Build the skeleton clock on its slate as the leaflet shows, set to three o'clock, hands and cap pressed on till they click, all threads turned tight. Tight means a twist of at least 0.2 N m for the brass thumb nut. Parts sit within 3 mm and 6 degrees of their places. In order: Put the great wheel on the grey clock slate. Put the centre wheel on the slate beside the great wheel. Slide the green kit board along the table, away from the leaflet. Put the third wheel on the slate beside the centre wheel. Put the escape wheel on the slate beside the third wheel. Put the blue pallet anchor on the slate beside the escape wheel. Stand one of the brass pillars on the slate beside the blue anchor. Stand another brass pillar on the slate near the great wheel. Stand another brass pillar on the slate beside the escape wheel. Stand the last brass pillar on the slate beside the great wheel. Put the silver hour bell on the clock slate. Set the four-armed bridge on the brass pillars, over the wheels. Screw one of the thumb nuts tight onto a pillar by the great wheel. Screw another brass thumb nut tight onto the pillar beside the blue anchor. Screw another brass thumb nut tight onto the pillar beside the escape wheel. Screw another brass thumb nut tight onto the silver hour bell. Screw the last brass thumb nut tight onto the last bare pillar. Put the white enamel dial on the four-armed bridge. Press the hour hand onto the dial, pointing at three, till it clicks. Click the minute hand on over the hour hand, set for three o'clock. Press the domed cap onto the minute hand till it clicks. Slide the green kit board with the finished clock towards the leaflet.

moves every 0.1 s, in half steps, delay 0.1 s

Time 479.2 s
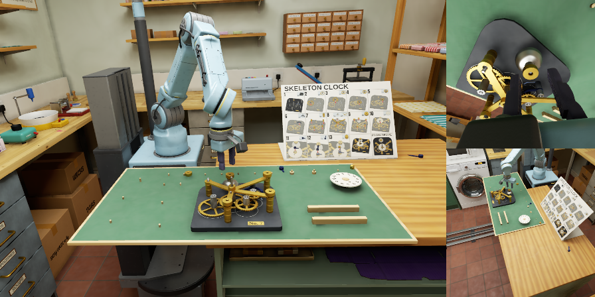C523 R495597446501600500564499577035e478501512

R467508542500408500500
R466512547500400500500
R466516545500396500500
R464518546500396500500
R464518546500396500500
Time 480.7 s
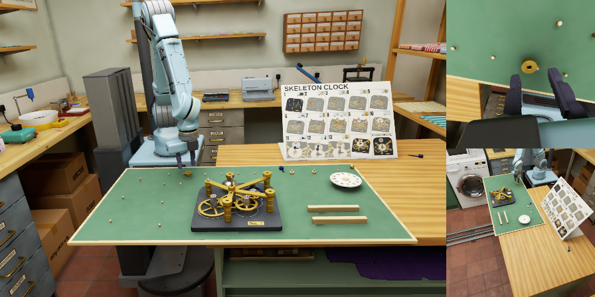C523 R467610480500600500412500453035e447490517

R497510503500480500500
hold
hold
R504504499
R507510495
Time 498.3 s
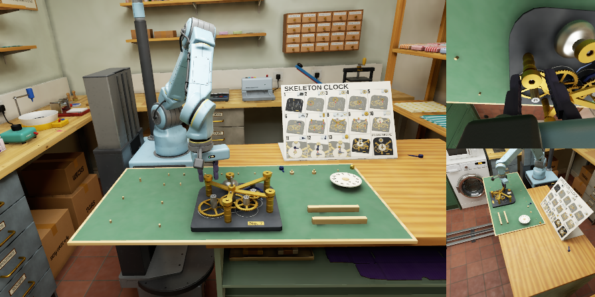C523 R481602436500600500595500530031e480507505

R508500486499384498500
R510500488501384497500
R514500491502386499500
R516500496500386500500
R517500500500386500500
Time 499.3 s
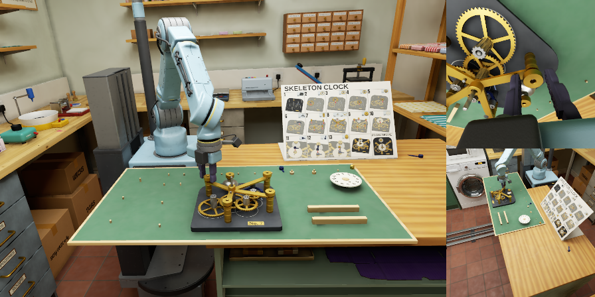C523 R488602435500600499420501560031e462504497

R504500516500386500500
R500500517500384500500e463496493
R500500517500384500500
R495500515500386500500
R493500515500384500500
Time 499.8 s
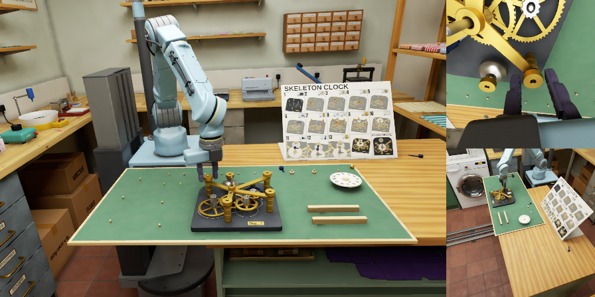C523 R488602439500600500410500456031e453503496

R487500511500384500500
R486500508500388500500
R487500505500390500500e457506488
R486500503502392499500
R483500500502390499500
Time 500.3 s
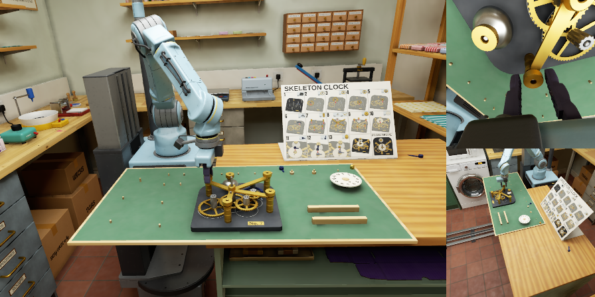C523 R485602442500600500495500400031e444503494

R485500495499392498500
R486500492499396498500
R488500490500394500500
R491500488500394500500
R495500487500398500500e466522479
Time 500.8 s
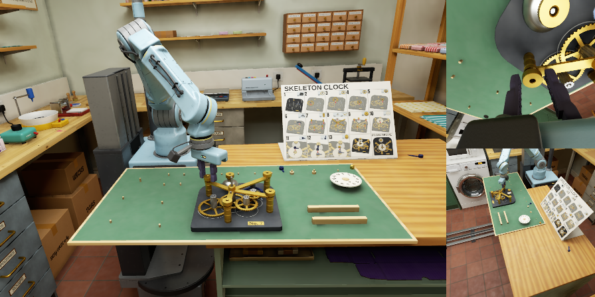C523 R481602440500600500582500443031e434506490

R497500486500400500500
R501500487499398498500e462532472
R507500489502396499500e443554457
R505500490500414500489e446558459
R505502492499454498500e473532478
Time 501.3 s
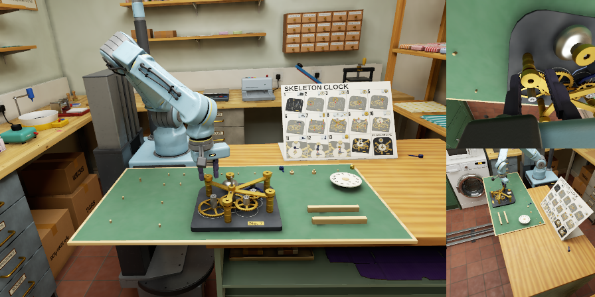C523 R481602436500600500594500535031e423515482

R504500499500482500500e493510494
hold
R501500502500500500491
hold
hold
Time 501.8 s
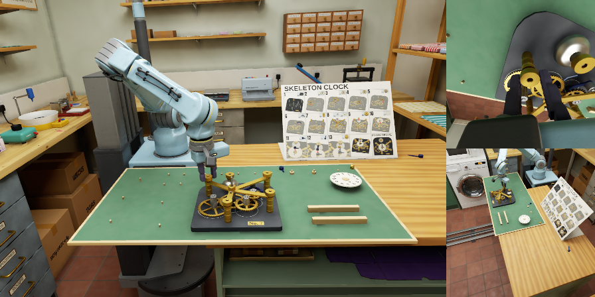C523 R481602436500600500588500548024e419519479

hold
hold
R498502505500542500500e512484510
R497502510502584499500e536460527
R499502513502600499500e558446540
R501502513501600502500e555454537
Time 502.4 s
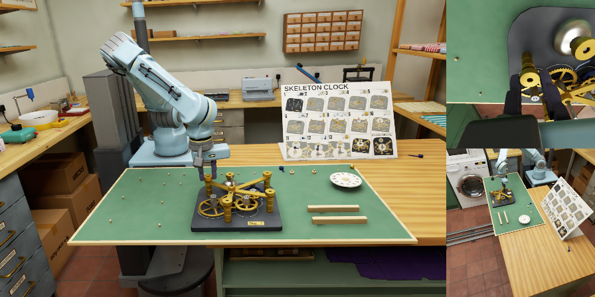C523 R481602437500600500599500510024e423515482

R503502514501604502500
R505502513501604502500
R507502512501606502500
R511502511501604502500
R512502510502606499500
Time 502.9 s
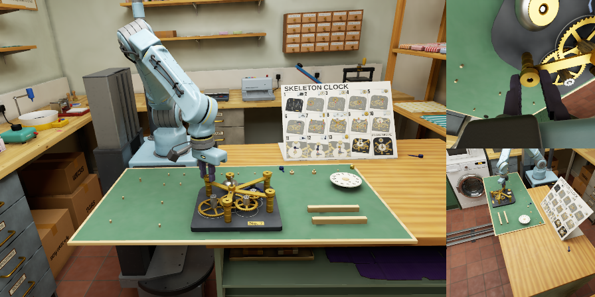C523 R482602440500600499564499423024e434507490

R514502508502608499500e532490511
R515502505503610501500e533494509
R516502503503608501500e535496508
R516502498500610500500e537496507
R515502494500614500500
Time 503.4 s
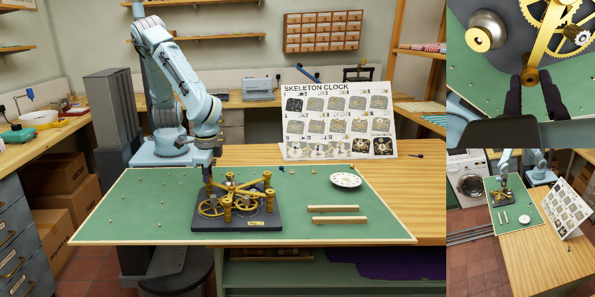C523 R485602441500600500468500405024e443504494

R514504492500614500500
R513504489500614500500
R510504488502616499500
R507504485500618500500
R504504483500620500500e530506501
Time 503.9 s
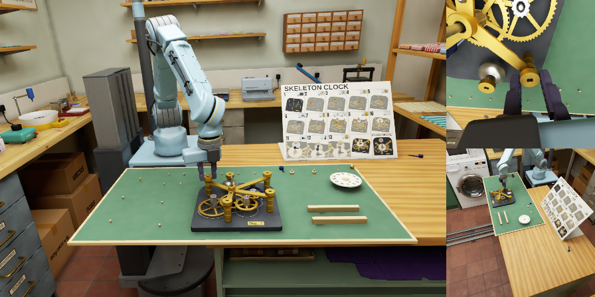C523 R487602438500600500401500484024e454503496

R500504483500620500500
R496504484500620500500
R492504486500620500500
R491504486500620500500
R488504490501618502500e527506505
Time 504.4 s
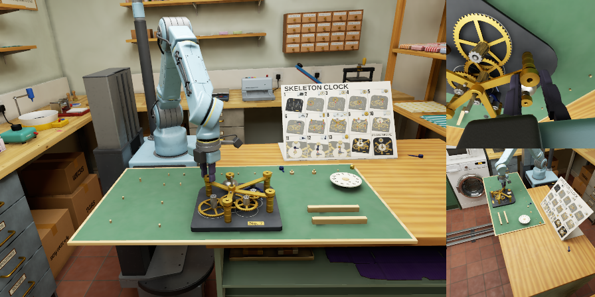C523 R486602435500600500443500582024e462504498

R485504493501620502500e526504507
R483504496499618503500e530504510
R483504500499620503500
R484504502501620502500
R485504506501622502500
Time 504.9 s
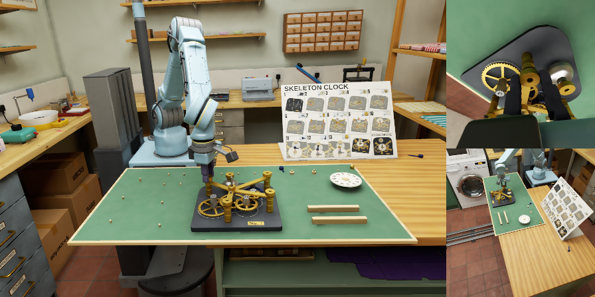C523 R483602435500600500549500587024e470505501

R486504509499620503500
R490504512499618503500e539506517
R493504511499598503500
R496504506501552502500
R496504501501514502500
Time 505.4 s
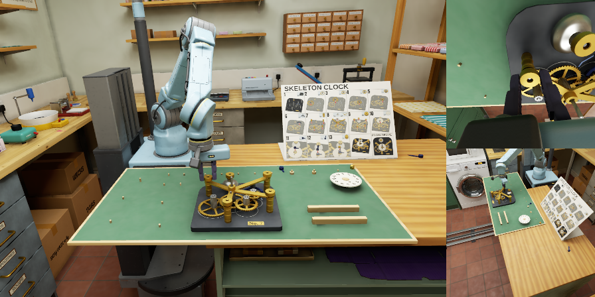C523 R481602437501600500600499507024e480506505

hold
hold
R496504500501494502510
R495504498501482502507
R497504493501442502500
R501500487500402500500
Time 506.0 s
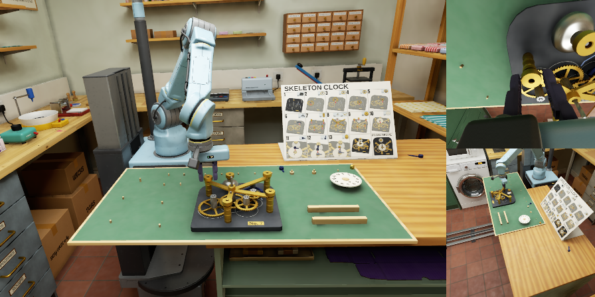C523 R481602437500600500599500511031e480507505

R503498486499386498500
R508498486499382498500e458494480
R513500489500382500500e461496481
R514500492500384500500
R516500498500384500500
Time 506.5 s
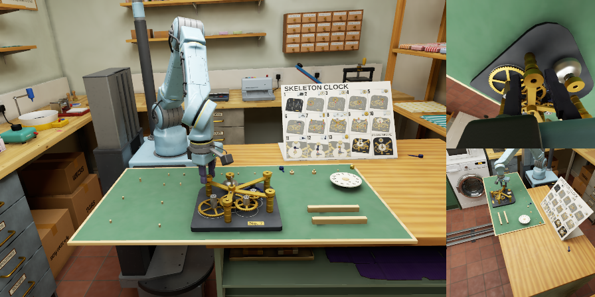C523 R483602434500600500542500591031e471505500

R517500500500382500500
R516500503500382500500
R515500507502382499500
R513500512502380499500e464498490
R511500513499382498500
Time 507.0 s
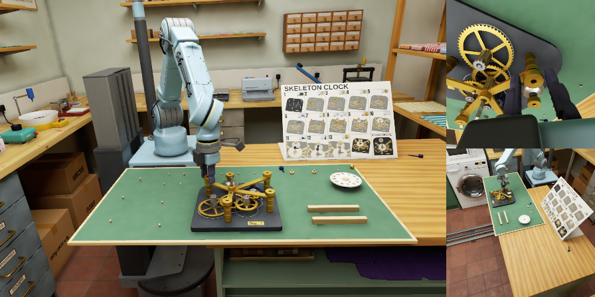C523 R487602434500600500438500578031e463505497

R508500514499384498500
R505500518500382500500
R500500517500382500500
R496500517500382500500
R493500515500386500500e460498491
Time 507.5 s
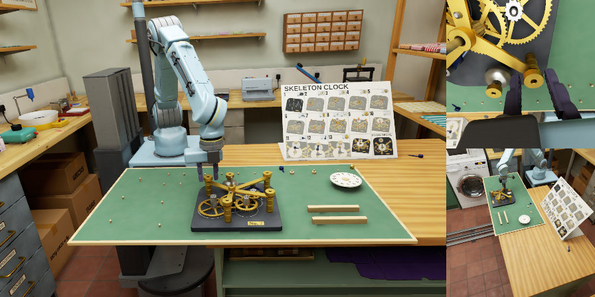C523 R488602438500600500403500478031e454504496

R492500512500386500500
R486500509500390500500
R486500509500390500500
R484500504501390497500
R485500499502394499500
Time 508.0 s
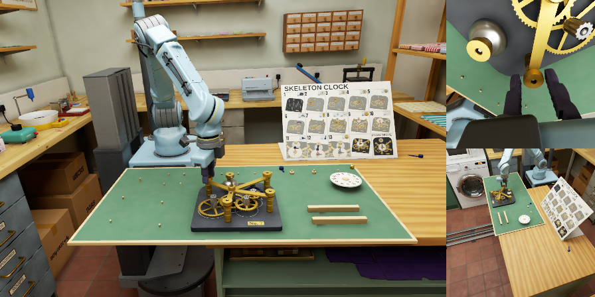C523 R486602441500600500473499404031e444503494

R486500497500394500500e458512486
R488500496499392498500
R486500492499394498500
R489500489500394500500
R491500488500398500500
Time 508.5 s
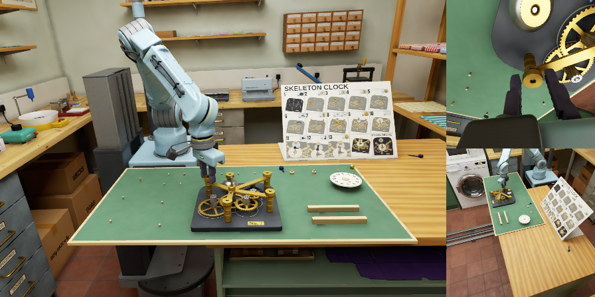C523 R482602440500600500567500426031e434506490

R495500487499400498500
R499500485500396500500e457532471
R503502486500394500500e435558454
R505502485500394500489e426578447
R505498490500422500500e449562462
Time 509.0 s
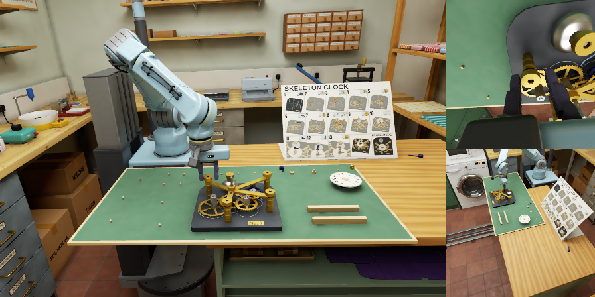C523 R481602437500600500599500516031e423515482

R505498496500458500500e478530481
R504498499500484500500
hold
hold
R500500504500540500490e509482514
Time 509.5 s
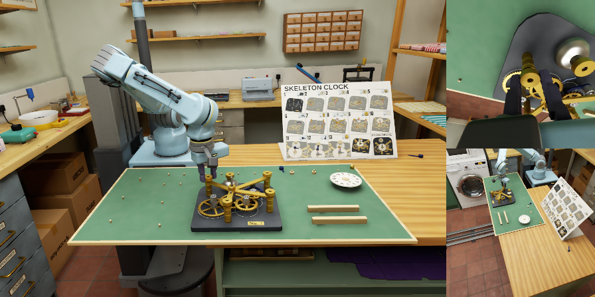C523 R481602436500600500585500552025e416523477

R497500510500582500500e522464524
R498500511500598500500e546444536
R499502513500598500500e566434545
R501500515500602500500e561448541
R505500513501604502500
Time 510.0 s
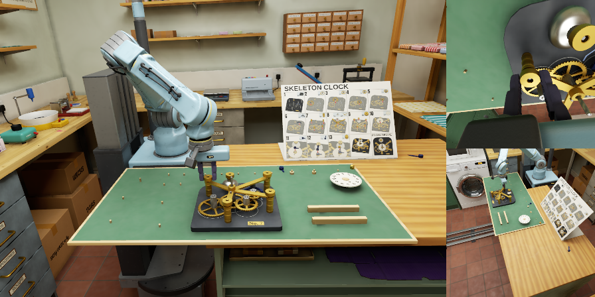C523 R481602438500600500599500487024e425513484

R507500512501606502500
R509500512501606502500
R512500510503604501500
R514502508502606499500e532488511
R515502505501608502500e533490509
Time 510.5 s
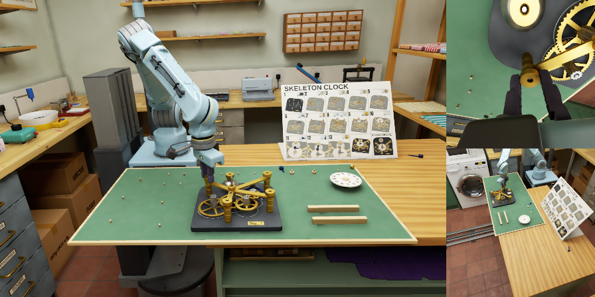C523 R482602440500600500545499410024e435506490

R516502503501606502500
R517502500502610499500
R516502496502610499500
R514502492500610500500
R514502491500612500500e534502504
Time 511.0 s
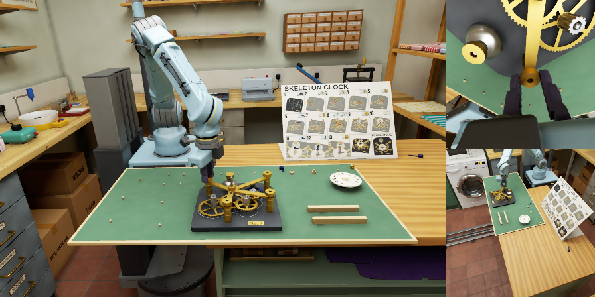C523 R486602440500600500446500416024e445504493

R510502488500614500500
R508502486500616500500
R504502483500618500500
R503502484500618500500
R498502484500614500500e529504502
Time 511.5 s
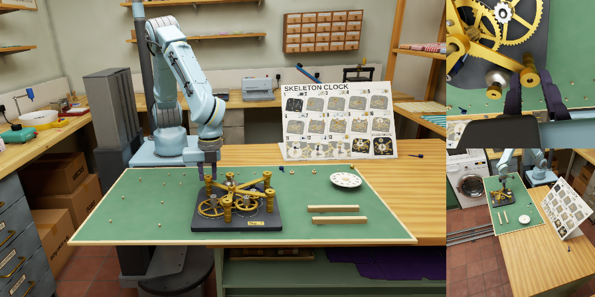C523 R487602438500600500400500509024e455504495

R494502485500616500500e526504501
R491502486501618502500e529504504
R489502489501618502500
R486502490500618500500
R485502495500616500500
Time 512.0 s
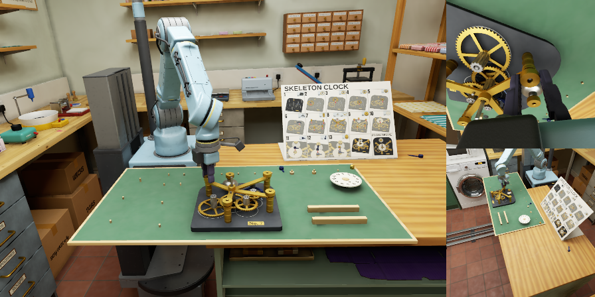C523 R486602435500600500462500592024e462504497

R485502499501616502500
R487502501501590502500e522502509
R494502500499546503500e508500503
R504500499500472500500
hold
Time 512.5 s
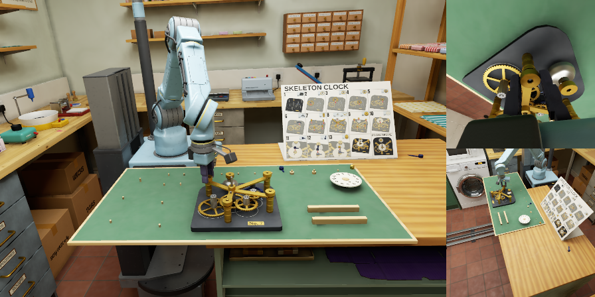C523 R483602435500600500543500590024e469504500

hold
hold
hold
R497500499499514498500
R495502498499526498500
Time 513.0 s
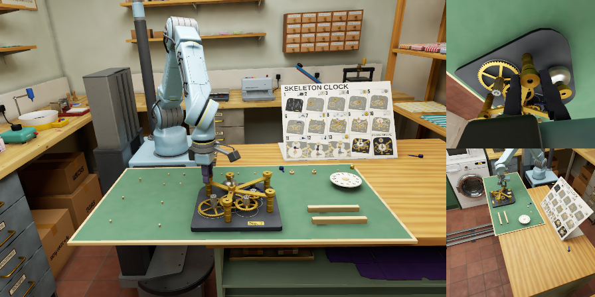C523 R483602435500600500529500596024e467504499

R497502497500520500500
hold
R499502496500504500500
hold
R499500496500502500510
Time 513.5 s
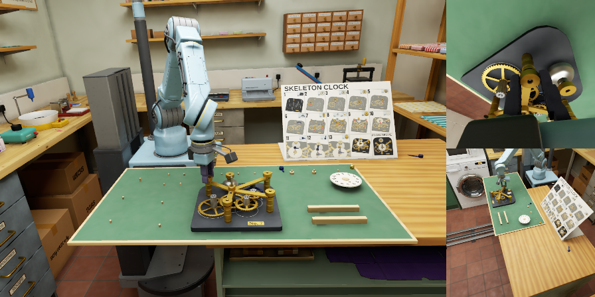C523 R483602435501600500540499592024e468504500

R498498494500502500507
R499494496
R500474500
R507454502500500500493
R527440505506508493500
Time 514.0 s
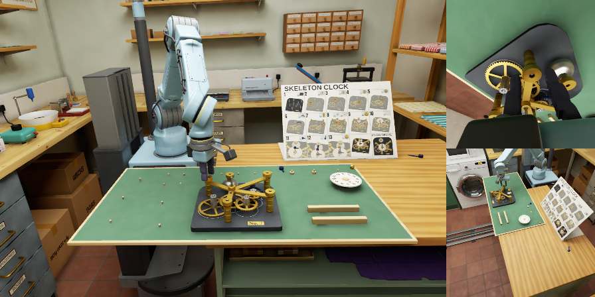C523 R483598434501600500541499591029e468504500

R554442507511518485500
R583462509516522481500
R603484512519524478500
R609506512519526478500
R610516514519528478500
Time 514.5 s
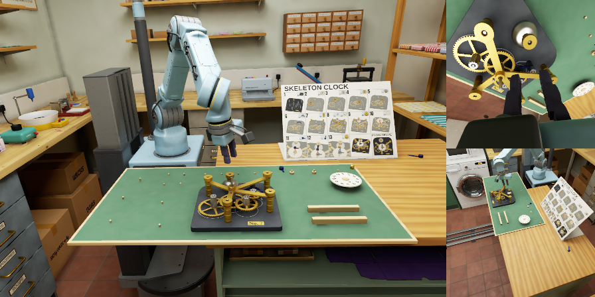C523 R503588437517598512555480581024e470504502

R612520513519528478500
R612520513519526476500
R609520512519526476500
R611522511519528476500
R611522511517528478500e530534482
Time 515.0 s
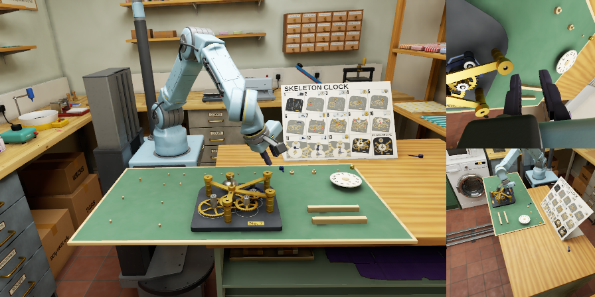C523 R533593441541588523566454559024e479512497

R614520513519528476500
R609520510519526476500
R609522510517526477500
R600522509516526479500
R591522508516524481500
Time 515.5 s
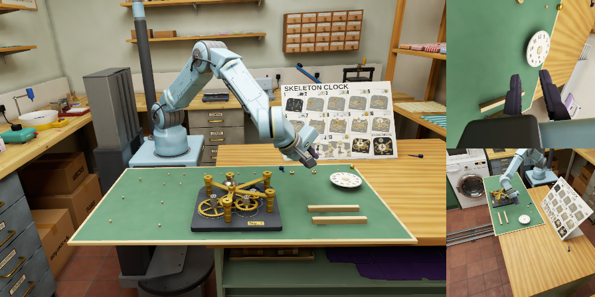C523 R563598445564573524566432532024e489522493

R566522505511518485500
R542520503507512489500
R520512501504508494500
hold
hold
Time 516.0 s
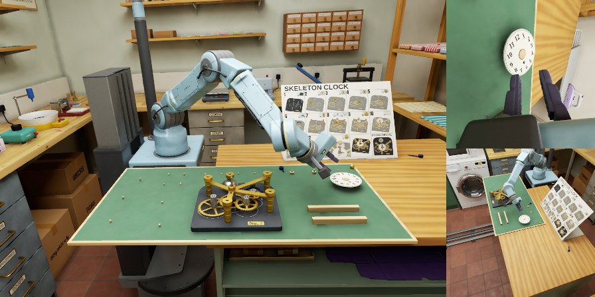C523 R576602446574564522561423517024e495530492

hold
R501516497498498501500
R503530497498496501500
R505538496500496500500
R503536497500496500500
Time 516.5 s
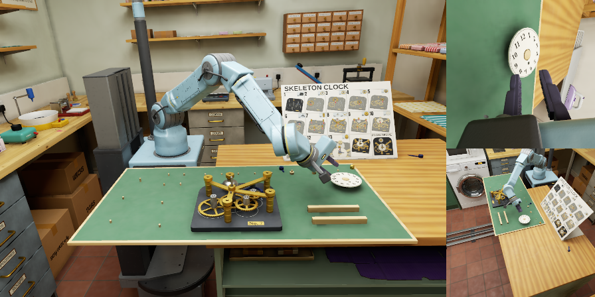C523 R577607446573564522561423519024e496532490

R501530497500496500500
R503524497
R506516500
R510512503
R512510504
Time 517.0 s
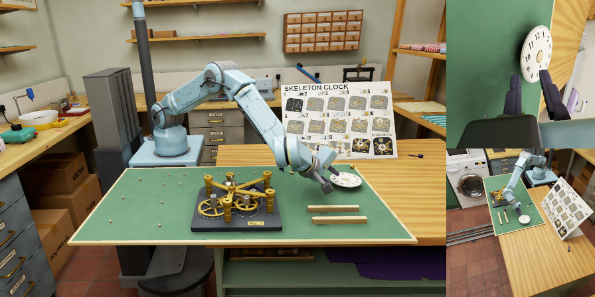C523 R578613445573564524561423520024e497538488

R515512505
R515514505
R512512504
R509508501
R507502502499498498492
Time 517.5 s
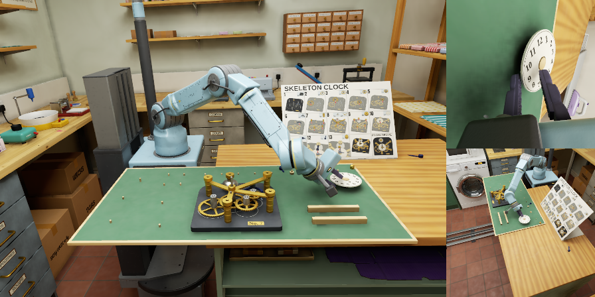C523 R581616447573564524561423520024e500541488

R505488502502498489500
R505476502506500476486
R505472502508500471500e465502470
R507474502509500473495
R504480500507500485490
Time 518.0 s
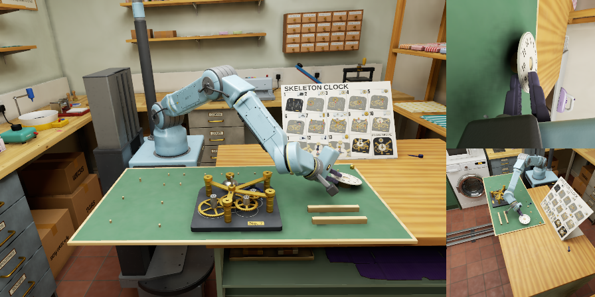C523 R583612447582550527547413517008e496541484

R503488501502500495500
R500490500
R497490499
R497492499
hold
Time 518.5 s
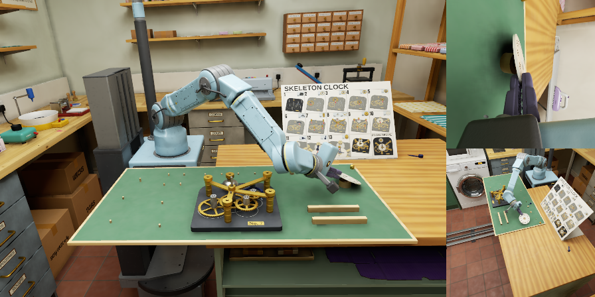C523 R584608447585545528543411515002e493541483

R500498500
hold
R500496500
R500478500
R496456500
R479434495500504496500
